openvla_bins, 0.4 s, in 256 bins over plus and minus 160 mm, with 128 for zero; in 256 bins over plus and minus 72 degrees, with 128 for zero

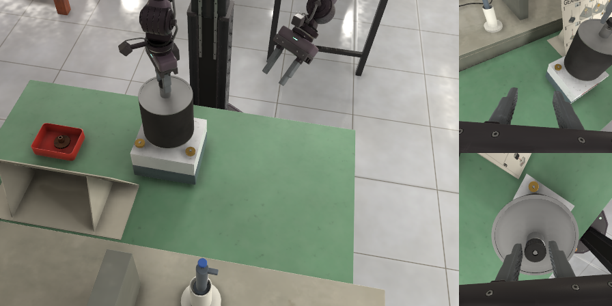R -177 -190 1278, -4 59 80, -44 -73 52, 38. L 124 -212 1286, -56 80 20, -69 -59 41, 51. Base. Camera 2025, 4 -60 -80

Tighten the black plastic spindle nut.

128 128 128 131 77 60 87 128 128 128 128 128 128 117 128 128 128
